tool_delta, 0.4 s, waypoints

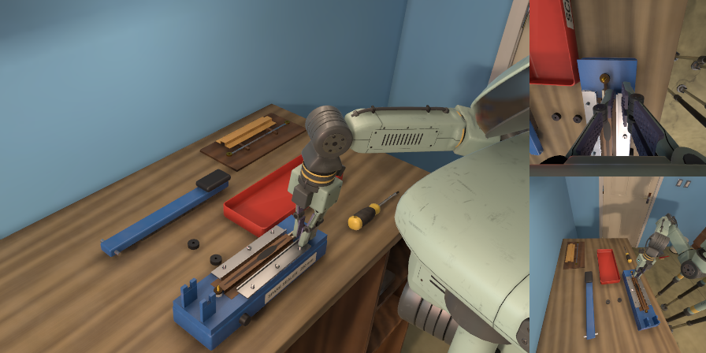R 105 706 822, -9 99 8, 75 12 -65, 12. Base. Camera 793, 2 57 82, 100 -4 0

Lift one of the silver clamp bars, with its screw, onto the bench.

R500501506500500500496 B500500500
